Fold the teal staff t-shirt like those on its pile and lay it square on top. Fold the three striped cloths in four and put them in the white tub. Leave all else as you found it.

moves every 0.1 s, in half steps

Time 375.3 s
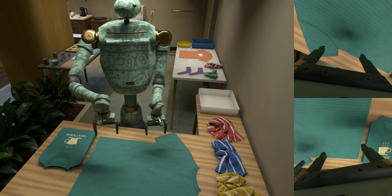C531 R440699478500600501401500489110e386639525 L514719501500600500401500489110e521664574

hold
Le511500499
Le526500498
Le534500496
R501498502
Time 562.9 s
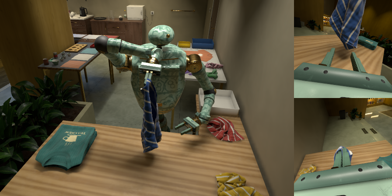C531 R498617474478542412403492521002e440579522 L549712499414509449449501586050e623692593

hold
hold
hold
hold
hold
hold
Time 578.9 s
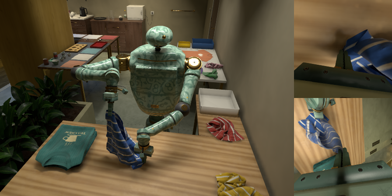C531 R448667479493590457485457411002e393629541 L495751471500600500406500534002e555675507

hold
hold
R498496496499498498500 L510468497500508500500
R494492494500498496500 L521434493500516500500
R494490494500498496500 L528418489500518500500
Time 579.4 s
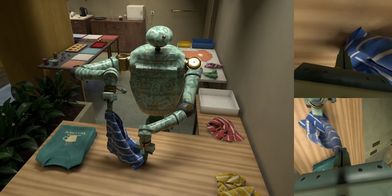C531 R447666478495590457485457411002e392629542 L497742470499600499409500541002e560675504

R497492495498496496500 L529418491500520500500
R494492494497496495500 L531420490498522501500
R494492494499498494500 L534424487496524502500
R494494494500498496500 L538428486494528506500
R496494493500496496500 L542428485490530507500
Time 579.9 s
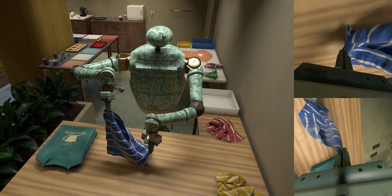C531 R446665476500590456485456411002e391630544 L506722467495600495420499560002e574669498

R496496493500496496500 L544430485490530507500
R494496494499498494500 L546428484490530507500
R494496494499498494500 L546432484493530508500
R495496496500498496500 L546436484493530508500
R497496495500498496500 L546440484490530507500
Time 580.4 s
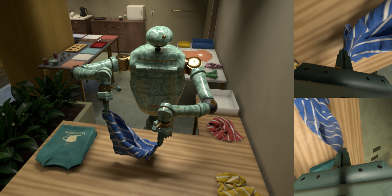C531 R445664474506589455485457411002e390631546 L518704462485598489440500580002e591663496

R496496493499498494500 L546442484490530507500
R494496494499498494500 L543446486491528509500
R494496494500496496500 L538450486490528510500
R497496495500496496500 L537452485488526511500
R497498495500498496500 L535454486486524512500
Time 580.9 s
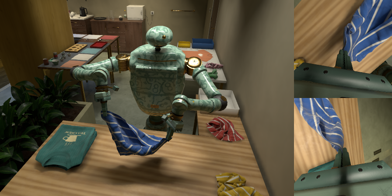C531 R443663472511589455486457411002e389632547 L529690458473595484462504592002e605659498

R496498493499498494500 L535454486484524513500
R496496493499498494500 L534456487483522516500
R494496494500498496500 L534458487483522516500
R495498496500498496500 L534458487483524516500
R497498495500496496500 L532458488485524515500e531506524
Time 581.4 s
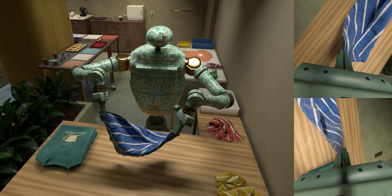C531 R442662470517588455485457411002e389633548 L538679454456587478481515597002e617658504

R496496493499496494500 L531460486485524515500
R496496493499498494500 L529462487485522515500
R494498494500498496500 L530464488483522516500
R497498495500498496500 L530466488482524514500
R497498495500498496500 L530466488484524513500
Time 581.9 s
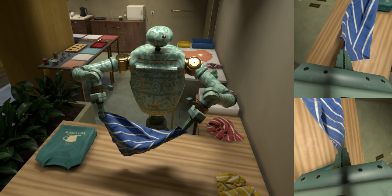C531 R441662468522587455485457411002e388633549 L547669451440576477500528596002e624659510

R496498493499498494500 L527468488485524515500
R496498493499496494500 L527470488483524516500
R497498495500496496500 L527474490483524516500
R497498495500498496500 L525476491485522515500
L515486494491512509500
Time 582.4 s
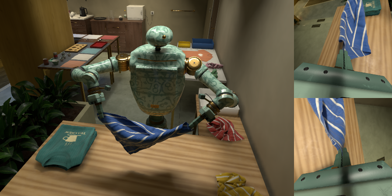C531 R440662466527585455485458411002e388634549 L554662448426564482514542590002e627660513

L505496497496504502500
hold
hold
hold
hold
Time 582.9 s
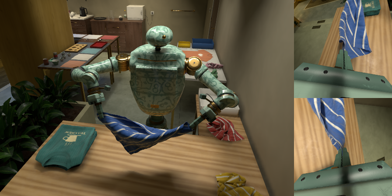C531 R440662466527585455485458411002e388634549 L554662447425564482514542589002e627660513

hold
hold
hold
hold
hold
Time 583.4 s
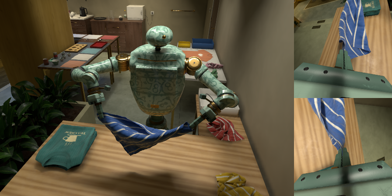C531 R440662466527585455485458411002e388634549 L554662447425564482514542589002e627660513

hold
hold
hold
hold
hold
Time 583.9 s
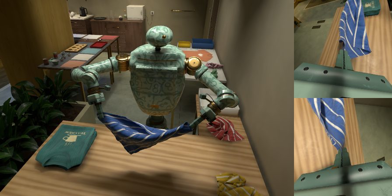C531 R440662466527585455485458411002e388634549 L554662447425564482514542589002e627660513

hold
hold
hold
hold
hold
hold
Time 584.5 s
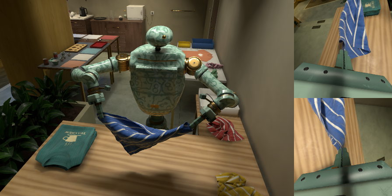C531 R440662466527585455485458411002e388634549 L554662447425564482514542589002e627660513

R497530477496500500500 L496526480496500500500
R493560456491500500500 L493552461492500502500
R493572458489500501500 L493564458490500503500
R495566473488500502500 L497560472489500501500
R500560491489500501500 L498556488488500499500
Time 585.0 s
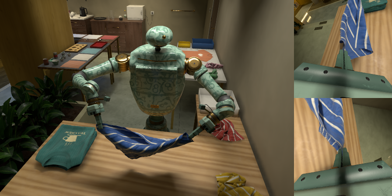C531 R439675458527582449486451414002e390642548 L552674440424562478514548587002e621668513

R502558504494500501500 L501554497489498501500
R502558526503500501500 L502554512497498499500
R507554546512500501500 L504550529506500499500e506524528
R510548561518502500500 L508544545512500496500e513518529
R510546565520502503500 L509540554515500494500
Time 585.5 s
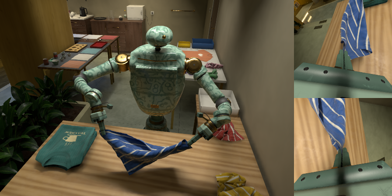C531 R440690466526584453485455412002e388647553 L553688445425562478514548587002e622675521

R510542565521502505500 L509536559516498492500
R510540565522502504500 L507532560518498491500
R511538567522502502500 L506530562518498491500
R510540565520502503500 L506528562518500491500
R511542562518502504500 L506528562516500492500
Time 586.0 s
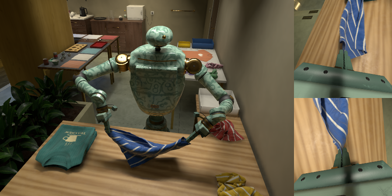C531 R443701483522592469485472405002e387647558 L555697461431571486515533593002e630674529

R512544561517500502500 L506532562516498492500
R511544560515500503500 L507534560514498492500
R510546561515500503500 L506534558512500493500
R511546558515502503500 L505534556510500493500
R511550555517502502500 L507536555510500493500e512502530
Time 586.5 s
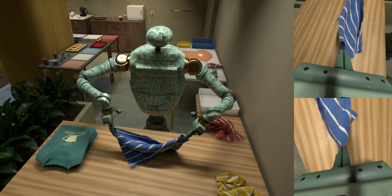C531 R446714500519597482484485402002e386650561 L557706477436577494516520597002e636672537

R513550554516500500500 L507538555511500492500
R511550555514500501500 L506540554511500492500
R510550553515500503500 L506540554510500493500
R511548551515500503500 L507538551511500494500
R507530530 L504524532507500496500
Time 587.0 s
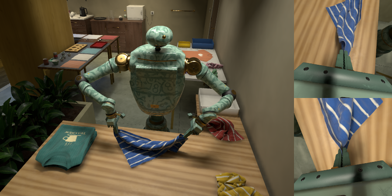C531 R449728514517598496484499401002e388655562 L558717491442581501516510598002e639672544

R503510510
R500500500
L500498500
hold
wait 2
R502500499 L502500499
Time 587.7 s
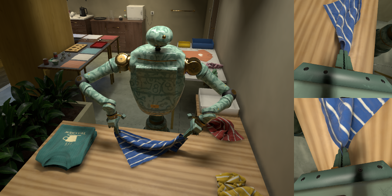C531 R450729515517598497484500401002e388655563 L558718492442582502516509598002e639672545

hold
hold
hold
R495508516502500504530
R486514530502500508500
